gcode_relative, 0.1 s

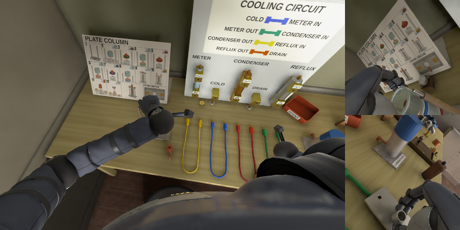R 151 -552 29, -2 -5 -100, -31 -95 5, 17, tips 15 32 123, 23 64 125, 6 65 125, -10 40 60, -21 40 55. L 472 -26 188, 22 19 -96, -98 2 -22, 49, tips 15 -14 124, 24 -77 125, 6 -78 125, -10 -42 56, -22 -41 51. Base. Head -15 60. Camera 115 -19 753, 49 -13 -86, -27 -96 0

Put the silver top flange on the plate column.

T1 G91 G1 X0.3 Y-0.2 Z3.1 A0.0 B0.0 C0.0 S2.3
T1 M100 (thumb) 0.0 3.3 -0.8
T1 M100 (index) 0.0 -1.1 -0.7
T1 M100 (ring) 0.1 0.5 -1.1
T1 M100 (little) -0.3 -0.1 -1.3
T2 G91 G1 X0.0 Y0.0 Z0.0 A0.0 B0.0 C0.0 S33.7
